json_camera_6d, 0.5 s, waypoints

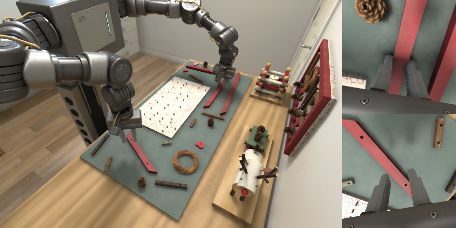R -154 91 681, 0 74 67, -99 10 -11, 29. L 288 -162 1067, 0 73 68, 85 35 -38, 21. Base. Camera 630, 0 -74 -68
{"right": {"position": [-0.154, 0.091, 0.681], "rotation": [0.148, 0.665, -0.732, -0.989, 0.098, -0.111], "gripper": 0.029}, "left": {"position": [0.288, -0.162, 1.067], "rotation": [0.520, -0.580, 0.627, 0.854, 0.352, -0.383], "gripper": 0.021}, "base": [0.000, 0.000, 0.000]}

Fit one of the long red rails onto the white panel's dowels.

{"right": {"position": [-0.155, 0.091, 0.680], "rotation": [0.148, 0.665, -0.732, -0.989, 0.098, -0.111], "gripper": 0.029}, "left": {"position": [0.284, -0.180, 1.048], "rotation": [0.520, -0.580, 0.627, 0.854, 0.352, -0.383], "gripper": 0.000}, "base": [0.000, 0.000, 0.000]}
